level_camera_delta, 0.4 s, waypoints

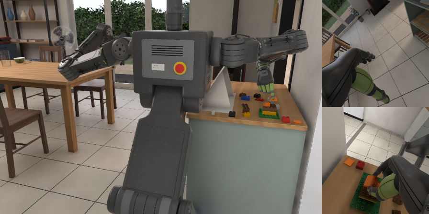R 560 356 1264, 31 94 -13, -38 0 -93, 15, tips 16 26 124, 16 66 125, 6 45 63, -10 43 56, -22 42 51. L -252 238 1532, 0 100 0, -32 0 -95, 96, tips 15 12 123, 21 -106 124, 4 -106 125, -13 -107 122, -28 -104 102. Base. Camera 1265, 0 31 95, 100 0 0

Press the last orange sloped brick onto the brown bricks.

R502505499500496501486t502522494i502480493m500500500r500500500l500500500 L500500500 B500500500
